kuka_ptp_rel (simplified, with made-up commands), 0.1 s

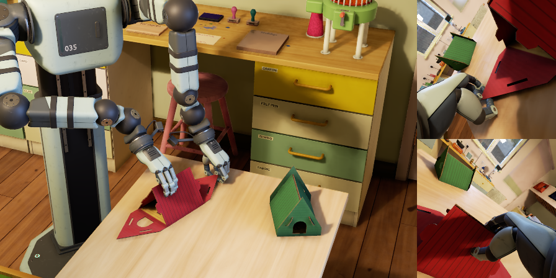R joints 65 13 93 91 37 61 -58, 534 74 70, 20 16 -97, 96 16 22, 37, tips 12 11 105, 18 59 105, 3 62 105, -10 65 102. L joints 108 -4 -1 113 16 39 29, 464 249 -4, 0 2 -100, -94 -34 -1, 5, tips 14 -28 90, 15 -55 90, 5 -36 62, -8 -34 55. Torso joints 748. Base. Camera 1829 -471 1046, -77 39 -51, 45 89 1

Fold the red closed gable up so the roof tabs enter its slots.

R: GRIP(22.3)
L: PTP_REL {A1 0.12, A2 0.01, A3 -0.01, A4 0.13, A5 -0.02, A6 0.03, A7 -0.02}
L: GRIP(0.3)
L: SET_ring({ring_x 0.0, ring_y 0.0, ring_z -1.4})
